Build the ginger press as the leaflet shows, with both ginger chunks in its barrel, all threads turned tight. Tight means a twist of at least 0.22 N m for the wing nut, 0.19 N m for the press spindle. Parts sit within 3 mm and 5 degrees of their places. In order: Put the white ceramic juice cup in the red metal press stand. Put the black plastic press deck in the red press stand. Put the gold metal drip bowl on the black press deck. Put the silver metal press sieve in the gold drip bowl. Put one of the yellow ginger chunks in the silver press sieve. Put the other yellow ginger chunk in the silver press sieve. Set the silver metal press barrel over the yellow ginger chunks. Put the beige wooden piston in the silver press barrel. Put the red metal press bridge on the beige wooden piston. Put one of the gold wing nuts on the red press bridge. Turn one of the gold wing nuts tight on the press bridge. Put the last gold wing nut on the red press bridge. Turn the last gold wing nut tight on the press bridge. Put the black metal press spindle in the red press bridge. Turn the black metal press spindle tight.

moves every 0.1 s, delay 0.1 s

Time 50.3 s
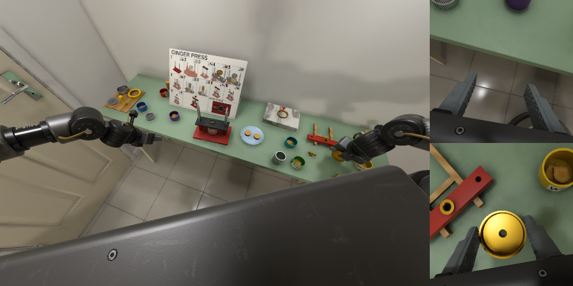C559 R645649326532590528565500424059e657553266 L426646347516585551596500470065e363567281

R451492519500494500500
R448496519500494500500
R447496518500494500500
R447496518500494500500e469499563
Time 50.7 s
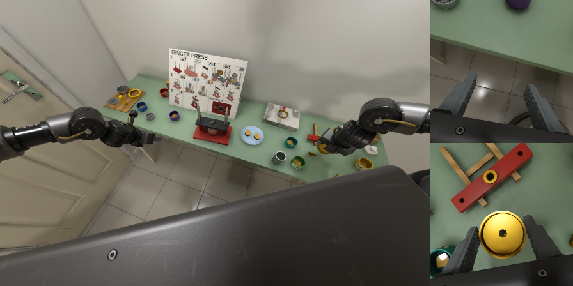C559 R625644333530590531571501430059e652554284 L426647346516585551596500471065e364567281

R447497518499494500500e463493565
R448496519500494500500e456486564
R448496518500494500500e450483560 Le501497501
R449494517500494499500e446484553
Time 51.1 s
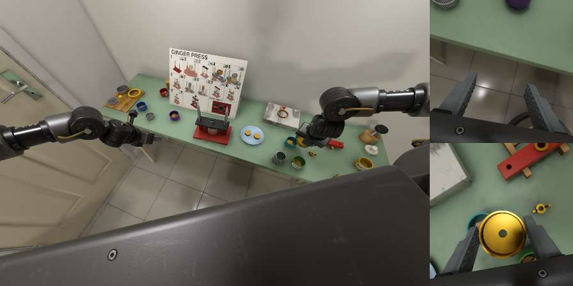C559 R602642341526591533577501436059e636550312 L426645346516585551596500471065e363566281

R447495516499494500500e442484549
R449497516500494500500e442484540
R448495518500494500500e445486532
R448496518500494500500e450493525
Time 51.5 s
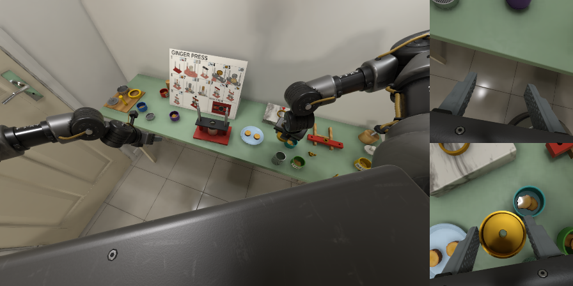C559 R581642348524590535583500443059e612544332 L426647346516585551596500471065e364566281

R448496517500494501500e448492521
R449496517500494501500e447487517
R449495516500494500500e450489513
R448494510500493500500e453493509
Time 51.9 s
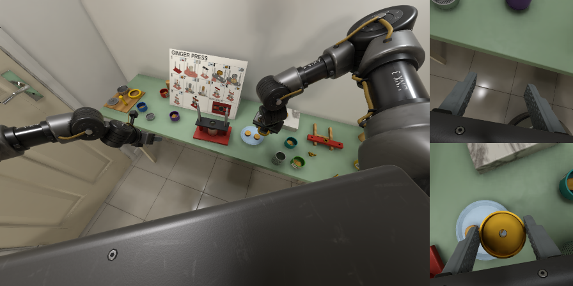C559 R558641356521590537587500451059e589540342 L426647346516585551596500471065e364567281

R449492499500492500500
R456490481501490501500e453488503
R466489464501489501500e452481500
R472489457500488500500e451482497
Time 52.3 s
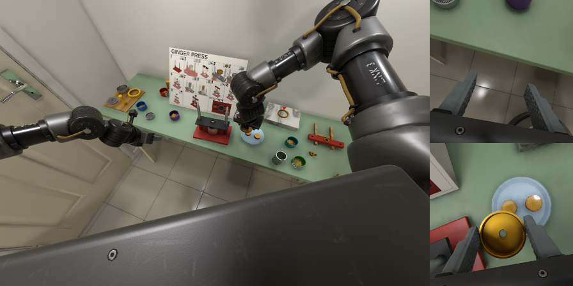C559 R537637355516590540592500462059e569535344 L426646346516585551596500471065e364566281

R470490459499488500500e445480492
R462493479499493500500e448484489
R453495500e458492490
R450497516e471500493
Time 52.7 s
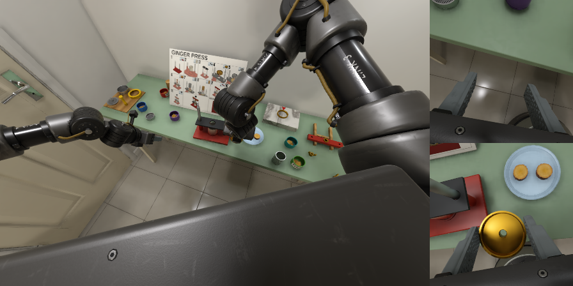C559 R523633340510590542597501476059e546528342 L426646347516585551596500471065e364566281

R452499523e478503495
R453500525e477505494
R456499524
R472498515
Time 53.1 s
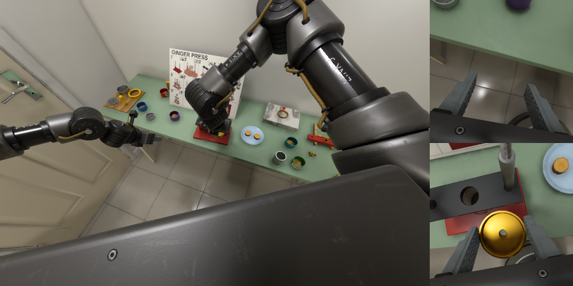C559 R500633350510591541597500476059e532530338 L426646346516585551596500471065e364566281

R490498506
hold
hold
hold
